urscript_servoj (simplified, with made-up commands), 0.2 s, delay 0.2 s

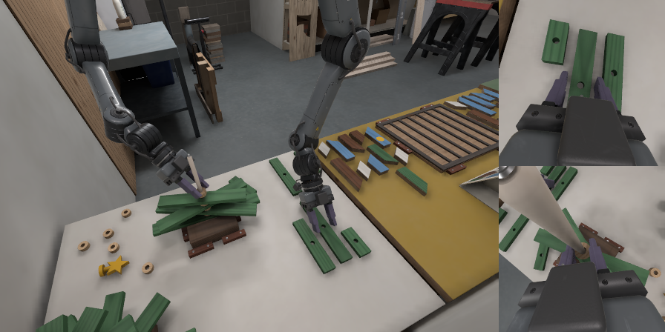R joints 1 28 -54 95 -32 -23 8, 259 34 183, 9 69 -72, 99 -14 0, 29. L joints -25 23 -37 62 44 -15 65, 178 410 25, 54 44 -72, 63 -78 0, 52. Torso joints 683. Base. Camera 610 333 696, -66 -26 -70, -31 95 -6
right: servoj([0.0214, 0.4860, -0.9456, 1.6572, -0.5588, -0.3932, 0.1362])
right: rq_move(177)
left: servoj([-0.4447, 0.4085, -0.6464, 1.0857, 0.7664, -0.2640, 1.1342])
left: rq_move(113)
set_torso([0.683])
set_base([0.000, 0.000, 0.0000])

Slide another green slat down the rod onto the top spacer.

right: servoj([0.0224, 0.4708, -0.9545, 1.6039, -0.5388, -0.3635, 0.1057])
right: rq_move(131)
left: servoj([-0.4382, 0.4034, -0.6449, 1.0717, 0.7567, -0.2606, 1.1387])
left: rq_move(223)
set_base([0.000, 0.000, -0.0001])
